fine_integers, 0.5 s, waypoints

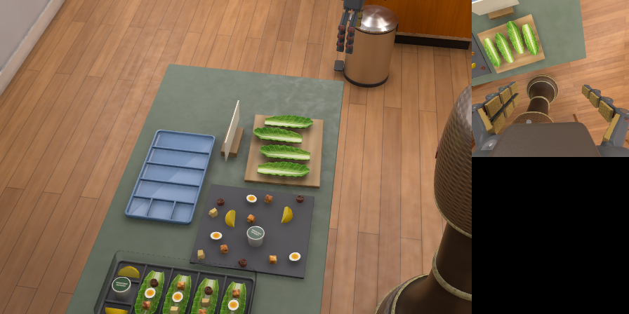R 516 -158 1172, 0 0 -100, 0 -100 0, 132. Base. Camera 190 1546 2316, 27 -67 -69, -93 -37 -1
51579,-15787,117227,-31399,-7,37,13196,0,0,0

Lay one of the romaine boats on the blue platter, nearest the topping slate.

51578,-15896,117232,-31412,-1,39,13199,7575,11803,17
